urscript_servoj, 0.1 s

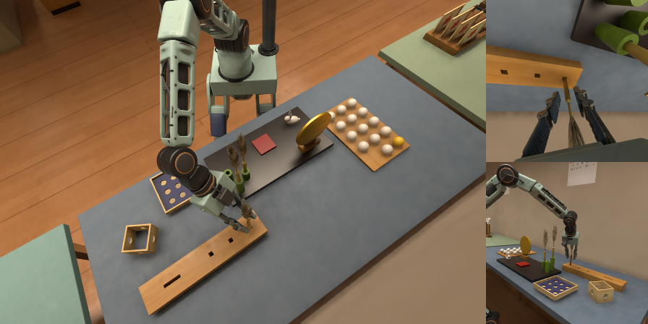R joints 14 39 8 85 33 50 -92, 654 51 104, 24 47 -85, -89 45 0, 34. Torso joints 276. Base. Camera 821 99 772, -47 -8 -88, -2 100 -8
servoj([0.2400, 0.6878, 0.1400, 1.4800, 0.5818, 0.8761, -1.6015])
rq_move(192)
set_torso([0.276])
set_base([0.000, 0.000, 0.0000])

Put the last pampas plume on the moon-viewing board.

servoj([0.2364, 0.6974, 0.1426, 1.4799, 0.5835, 0.8630, -1.6028])
set_base([0.000, 0.000, -0.0001])
